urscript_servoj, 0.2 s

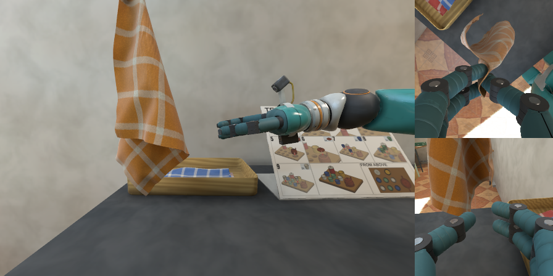R joints 61 66 -37 113 138 -38 25, 468 -38 990, 5 98 -17, 100 -5 0, 18, tips 0 -18 145, 12 17 147, -12 17 147. L joints 154 61 -88 86 -50 108 -75, 431 125 1218, 0 0 -100, -74 -67 0, 0, tips 0 4 146, 12 -4 148, -12 -5 146. Torso joints 410. Base. Head 0 6. Camera 191 0 1002, 99 0 -10, 0 -100 0
servoj([1.0589, 1.1542, -0.6421, 1.9680, 2.4094, -0.6597, 0.4291]) # right
rq_move(219) # right
set_thumb([0.000, -0.018, 0.145]) # right
set_index([0.012, 0.017, 0.147]) # right
set_middle([-0.012, 0.017, 0.147]) # right
servoj([2.6935, 1.0725, -1.5287, 1.5034, -0.8722, 1.8873, -1.3164]) # left
rq_move(255) # left
set_thumb([0.000, 0.004, 0.146]) # left
set_index([0.012, -0.004, 0.148]) # left
set_middle([-0.012, -0.005, 0.146]) # left
set_torso([0.410])
set_base([0.000, 0.000, 0.0000])
set_head([0.0005, 0.1003])

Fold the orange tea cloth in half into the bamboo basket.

servoj([1.0992, 1.0741, -0.6766, 1.9183, 2.3794, -0.6493, 0.4311]) # right
set_index([0.012, 0.016, 0.147]) # right
set_thumb([0.000, -0.008, 0.140]) # left
set_index([0.012, 0.007, 0.142]) # left
set_middle([-0.012, 0.003, 0.142]) # left
set_base([0.000, 0.000, -0.0002])
